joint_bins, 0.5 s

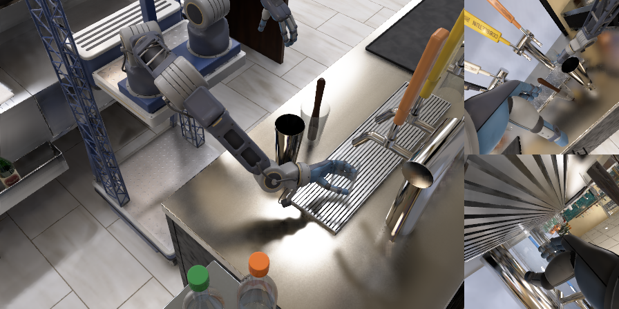R joints 23 67 29 80 -87 -45 -61, 909 -48 94, 96 25 -12, -27 96 -13, 43, tips 13 14 104, 18 72 105, 4 68 105, -11 69 102. L joints 2 -19 9 132 -3 30 10, 532 82 316, 0 0 -100, -100 0 0, 81, tips 13 10 103, 18 -89 104, 3 -89 105, -11 -90 102. Torso joints 655. Camera 1178 -746 1059, -45 45 -77, 72 69 -2

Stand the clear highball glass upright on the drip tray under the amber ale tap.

128 131 127 127 128 127 126 97 125 99 141 128 145 130 128 140 131 127 134 129 128 128 128 128 128 128 128 255 128 128 128 128 128 128 128 128 128 128 128 128 128
